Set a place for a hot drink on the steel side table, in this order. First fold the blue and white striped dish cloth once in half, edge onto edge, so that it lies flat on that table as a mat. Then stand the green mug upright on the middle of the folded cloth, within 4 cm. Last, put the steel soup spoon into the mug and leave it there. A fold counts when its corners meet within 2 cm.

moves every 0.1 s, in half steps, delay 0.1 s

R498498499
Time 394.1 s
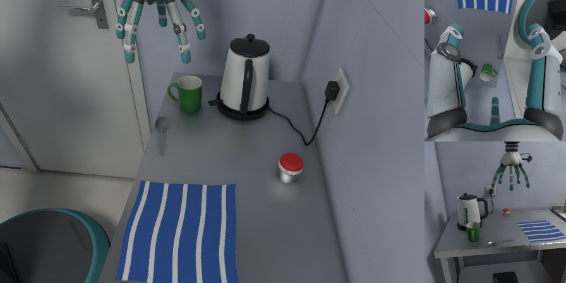C545 R478568394500600500436500577158t500410647i585472647m553573647r447573647l415472647e391454379

Ri502499499l498499499
Ri510497495l490497495
Ri519494489l481494489
Ri518494489l482494489
Ri516495489l484495489
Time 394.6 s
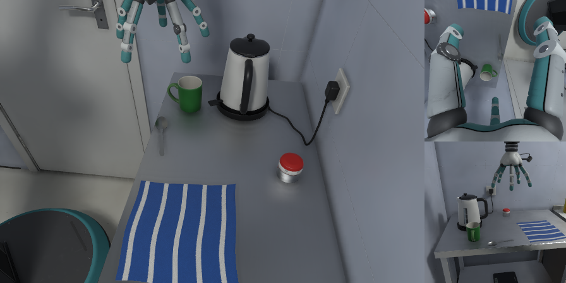C545 R478568394500600500436500577158t500410647i601467638m553573647r447573647l399467638e391454379

Ri512496491l488496491
hold
hold
R497500497500502500500
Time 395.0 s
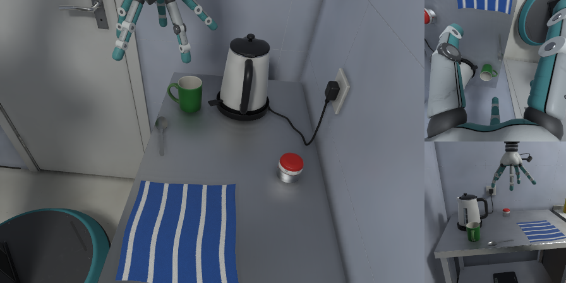C545 R478568394500600500436500577158t500410647i613463629m553573647r447573647l387463629e391454379

R495506492500518500500t500504500m498497500r502497500
R491516486500538500500t500507500m496494500r504494500
R487526478500556500500t500510500m494492500r506492500
R485530473500568500500t500510500m494492500r506492500
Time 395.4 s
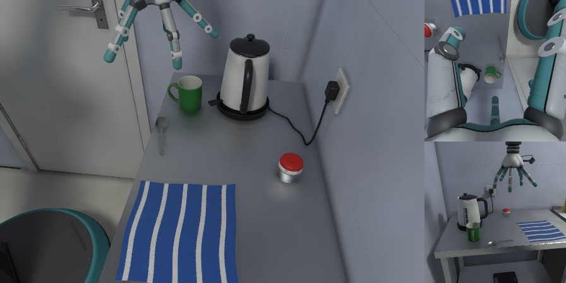C545 R476571391500600500459500591149t500417647i613463629m549567647r451567647l387463629e391454378

R485532471500574500500t500509500m494492500r506492500
R485532471501576498500t500507500m494491500r506491500
R485530473500576500500t500505500m494491500r506491500
R484528475500576500500t500505500m494491500r506491500
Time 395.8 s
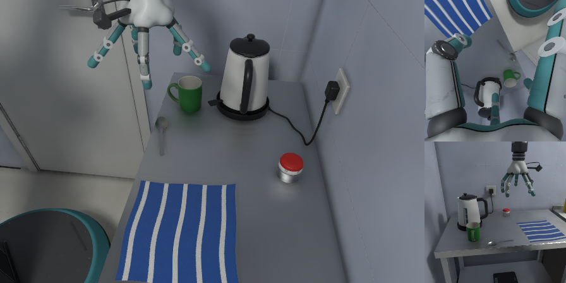C545 R473579385500600500516500599126t500428647i613463629m541556647r459556647l387463629e392454376

R484530475500578500500t500506500m493491500r507491500
R485530473500578500500t500507500m493491500r507491500
R484536468500576500500t500508500m493491500r507491500
R481540465500576500500t500508500m493491500r507491500
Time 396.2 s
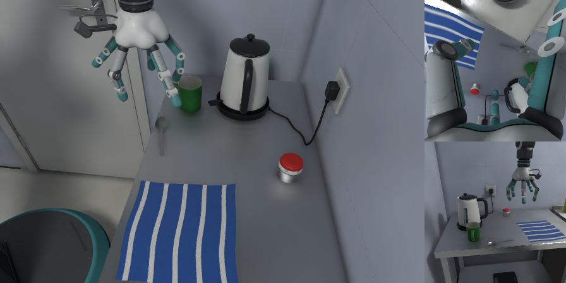C545 R470586379500600500569500573103t500435647i613463629m533546647r467546647l387463629e394456373

R479542464500578500500t500508500m493491500r507491500
R481540465500578500500t500508499m493491497r507491497
R482540468500576500500t500508500m493490493r507490493
R484538470498576499500t500509500m493490490r507490490
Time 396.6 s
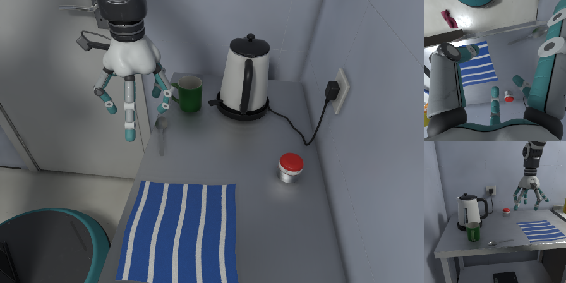C545 R466596371500600501598500521077t500446646i613463629m525535644r475535644l387463629e398458370

R484542475500576500500t500510500m494491488r506491488
R487548478500576500500t500511496m494492492r506492492
R488558480500570500500t500512492m494492496r506492496
R491568484500564500500t500511489m494491499r506492499
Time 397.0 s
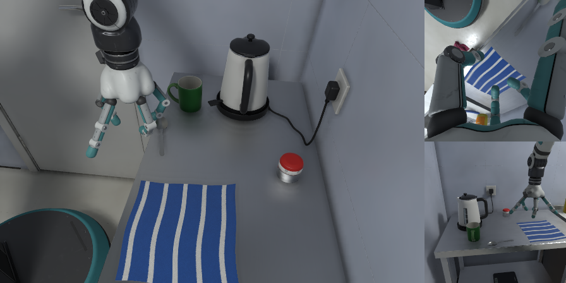C545 R464607366500600500594500465050t500459643i613463629m517524633r483524633l387463629e403463368

R492576486500554500500t500510490m497495500r503495500
R493580491499546497500t500510493m497496499r503496499
R493576495499536497500t500509497
R496562499500528500500t500507499
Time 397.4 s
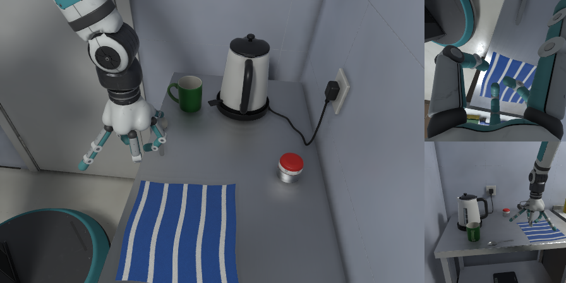C545 R463625364500600500575500434032t500472633i613463629m513518633r487518633l387463629e413473367

R498532499500516500500t500506500m499499500r501499500
R498508499t500502500m501500500r500500501
Rt500503498i499500501m499499499r501499499l501500501
Rt500501500i500500499m500499500r500499500l500500499
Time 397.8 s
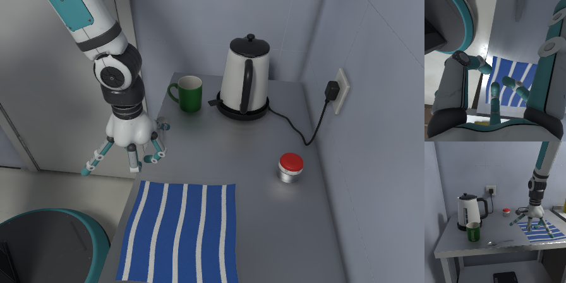C545 R463630364500600500570500428028t500477632i613463629m513517632r487517633l387463629e415477366

Rt500501499i500501500r501499499l500501500
Rt500502499i499501501m498498499r502498499l501501501
R498496499t500501500i503499497m500501500r500500501l497499497
Rr499501501
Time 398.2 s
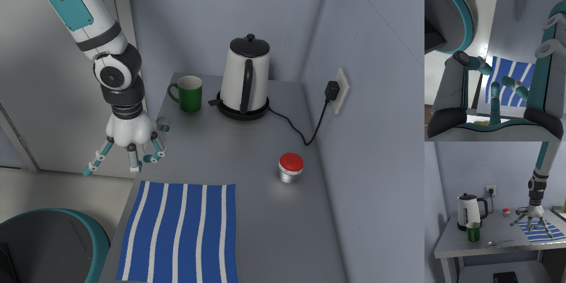C545 R463629364500600500570500429024t500479631i610465632m512516632r489516632l390465632e415477366

R496496499t500500501m501501501
hold
hold
hold
R498518499500502500500
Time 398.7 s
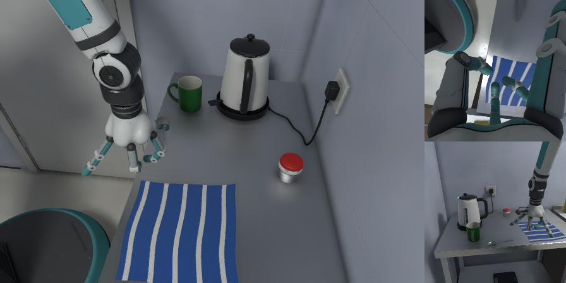C545 R463629364500600500570500429026t500479632i611464631m513517633r487517633l389464631e415476366

R499538497500506500500
R499548497500508500500
R497550497501508498500
R498550495501508498500
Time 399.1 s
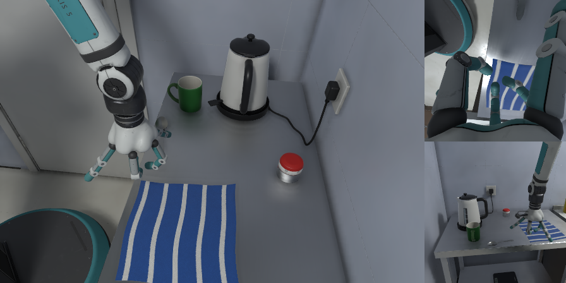C545 R463638363500600500567500425026t500479632i611464631m513517633r487517633l389464631e420484366

R498548495500508500500
R499540497500506500500
R498530499500504500500
R498522499
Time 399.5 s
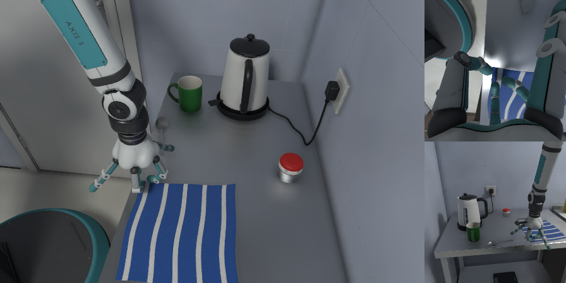C545 R463648363500600500563500422026t500479632i611464631m513517633r487517633l389464631e424492365

R498518499
R498518499
R498516499
hold
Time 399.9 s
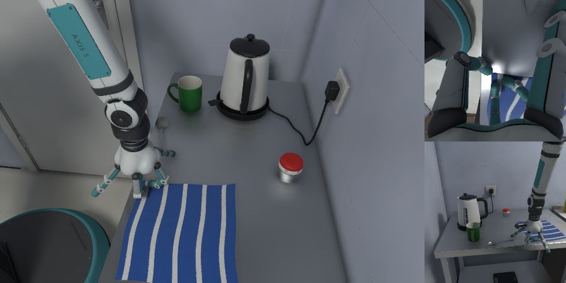C545 R463652362500600500562500422024t500480632i611464631m512516631r488516631l389464631e425495365

Rt500499502
Rm501502503
Rm501503503r499503503
Rt500500502i501499498m501502503r500502503l499499498
R498504499t500503501m499498502r502498502
R499498497
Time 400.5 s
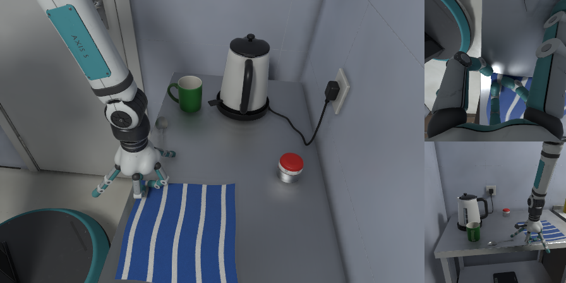C545 R463651362500600500562500422022t500481632i610464632m511515631r489515631l390464632e425494365

R499498497t500504501m498498502r502498502
R499500497t500504500m497497501r502497501
R501500496t500504500m497497501r502497501l496499496
R501500496t500505500i504499496m497497501r503497501
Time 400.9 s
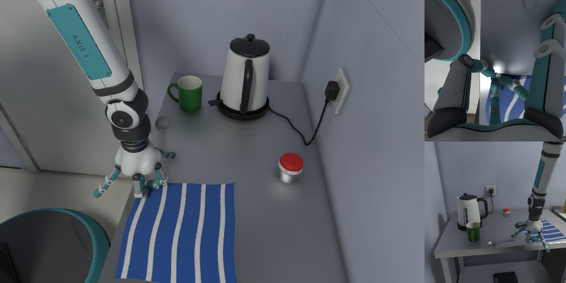C545 R464651362500600500562500422012t500486632i609464633m509511632r491511632l392464633e425494364

R501500496t500505501m497497501r503497501
R500500496t500505501m497497501r503497501
R500500496t500505500m497497501r503497501
R500500496t500505500m497497501r504497501
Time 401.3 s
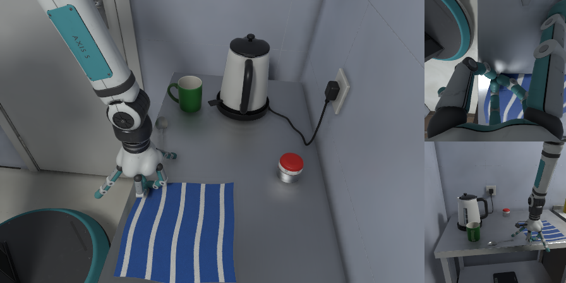C545 R465651361500600500562500422003t500491633i609464633m507507633r493507633l391464633e425494364

R499502497t500506499m496496502r505496502
Rt500501498m495495501r505495501
Rm494494499r502500498
Rt500507494i504499497m495496495r505497495
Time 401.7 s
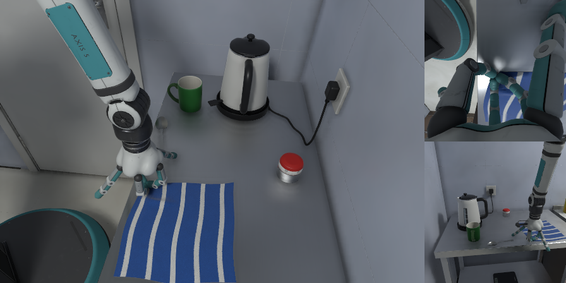C545 R465650361500600500562500422001t500489636i609464633m506504635r493504635l391464633e425494364

Rt500515489i501500499m492493491r509493491l499500499
R496504500500500500500t500520485i498501502m490490487r511488488l502501501
R500496496t500520483i494502505m489488486r512487486l504502503
R504488491i494502505l504502503
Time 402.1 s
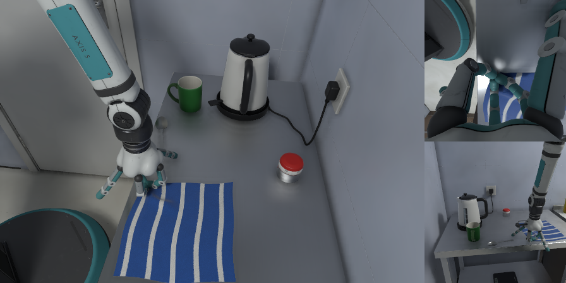C545 R465650360500600500562500422000t500492635i608465634m505505634r494505634l396466637e425494364

R509482487i494502505l502501502
R515480482i494502505l501500500
R519480477i494502504
R518482477i497501502
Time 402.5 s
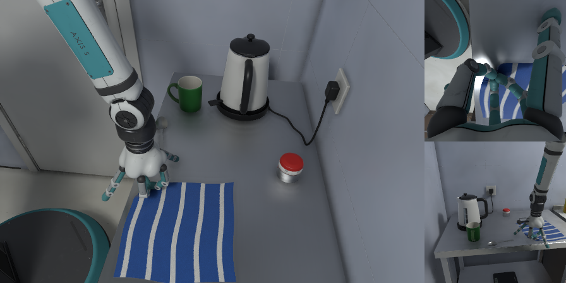C545 R469647357500600500562500422000t500492635i600467639m505505634r494505634l403468642e424493361

R509488487i498501501l498499498
Ri497501502
hold
Ri496501502
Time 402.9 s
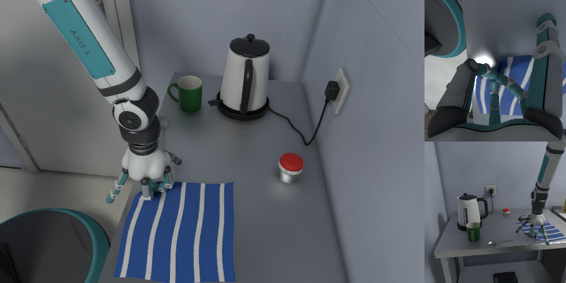C545 R470646355500600500562500422000t500492635i597468642m505505634r494505634l405469643e424492360

Ri498501501
hold
R508494490i498501501
R523490474
R535488464500498500500i497501501
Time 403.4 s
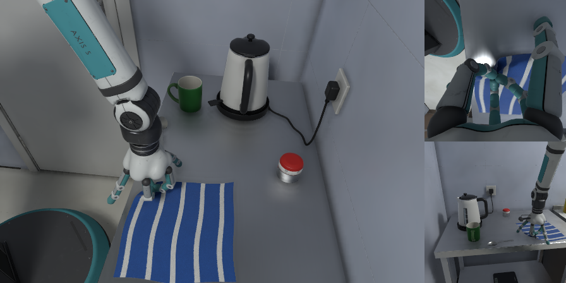C545 R473645352500600500562500422000t500492635i594470643m505505634r494505634l405469643e424493359

R540488462500494500500
R545490462500490500500i497501501
R547490462500488500500i497501501
R547492462500490500500
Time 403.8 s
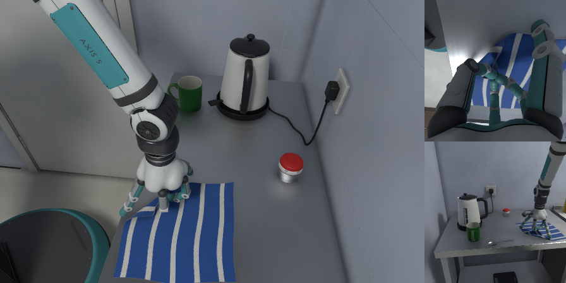C545 R483643344499600500567501426000t500492635i590471645m505505634r494505634l405469643e425497355

R547492462499490497500
R549494467499488497500
R551494473500486500500
R554496478500484500500
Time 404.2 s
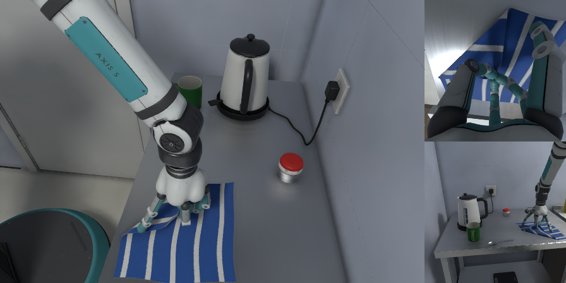C545 R495642336500600500574500433000t500492635i589471645m505505634r494505634l405469643e427505351

R556496483499484497500
R557496490499482497500
R559498497500480500500
R559498503500480500500
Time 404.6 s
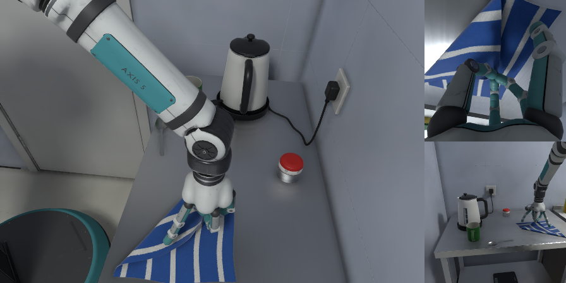C545 R508642334500600500583500444000t500492635i589471645m505505634r494505634l405469643e429517351

R559498508501480498500
R558498511498478495500
R556498517496478488500
R548496525497474486500
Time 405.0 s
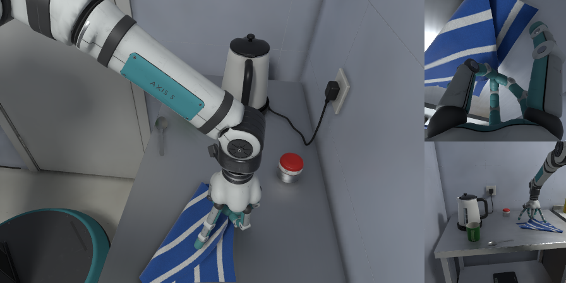C545 R521642336503600499591496458000t500492635i589471645m505505634r494505634l405469643e430532354

R535496533496470488500
R521498540497464492500
R508498552498456499500
R497500559499454504500
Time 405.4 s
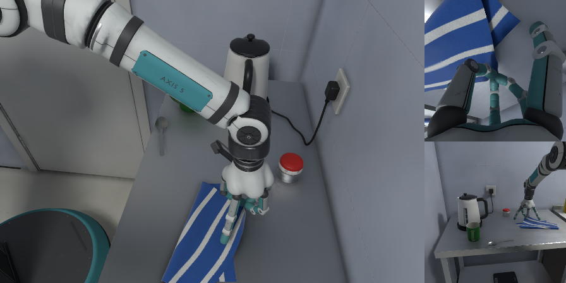C545 R527642345508600499599492485000t500492635i589471645m505505634r494505634l405469643e431535358

R492498559499456504500
R493498551499462504500
R494498538499470504500
R495498524499482502500
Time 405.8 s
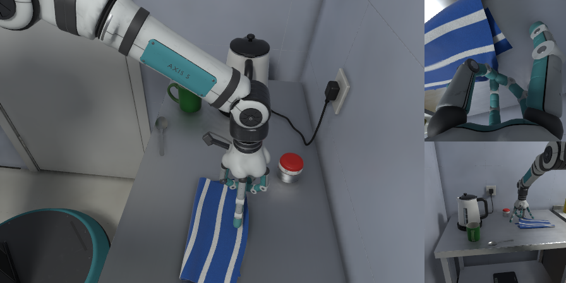C545 R526642357505600500599495515000t500492635i589471645m505505634r494505634l405469643e431535364

R496496509
R495496502500498500500
hold
hold
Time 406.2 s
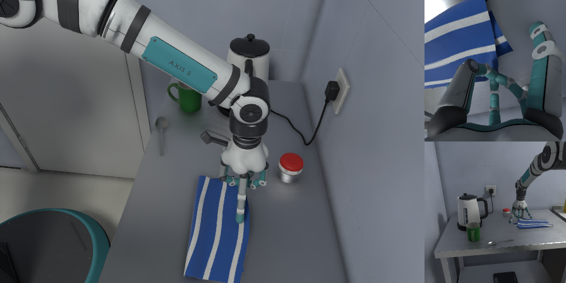C545 R526642358505600500598495518000t500492634i589471645m505505634r494505634l405469643e431534364

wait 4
R491500512501494503500
R485504522500486506500
R483506528500482506500
R484506526500484504500
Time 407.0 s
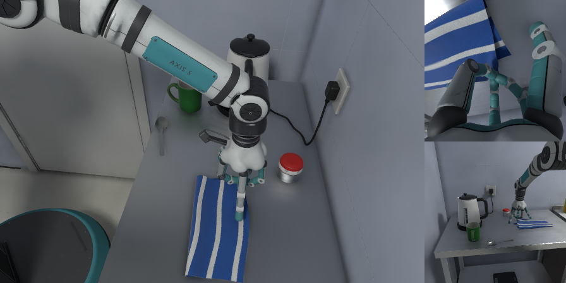C545 R524643361502600500597498525000t500492634i589471645m505505634r494505634l405469643e431535366

R482506525501484503500
R482504525499482502500
R484504526500484500500
R484508526500484500500
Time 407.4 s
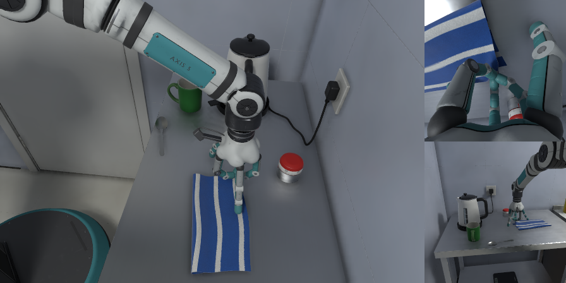C545 R521645367500600500593500537000t500492634i589471645m505505634r494505634l405469643e432532369

R482508525500484500500
R484508526500484500500
R484508524500486500500
R486508520500488500500
